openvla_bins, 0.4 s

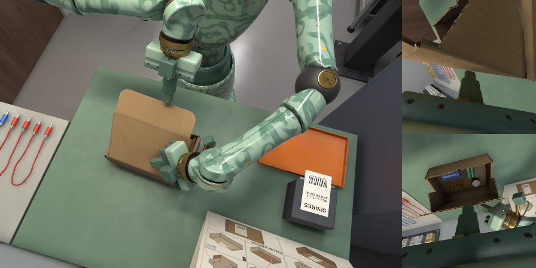R -78 -88 632, -21 71 67, 94 34 -7, 0. L -118 75 696, -71 0 70, 33 88 33, 0. Base. Camera 1591, 6 -34 -94

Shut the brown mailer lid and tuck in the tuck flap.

128 133 147 106 121 130 0 124 117 126 141 129 114 1 128 128 128
